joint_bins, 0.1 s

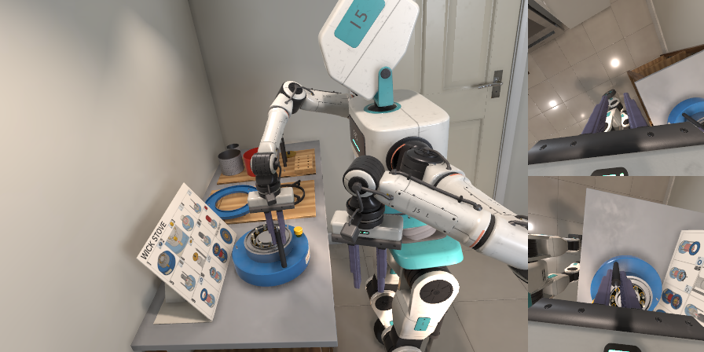R joints 116 -14 -118 72 -53 69 166, 421 119 170, 0 0 -100, 100 -5 0, 17. L joints 103 108 -73 135 108 -113 -83, 220 421 257, 0 0 -100, 92 -39 0, 37. Torso joints 400. Base. Camera 335 972 829, 10 -89 -45, -98 -2 -18

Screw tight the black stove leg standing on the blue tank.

128 128 128 128 128 128 128 14 128 128 128 128 128 128 128 73 128 128 128 128
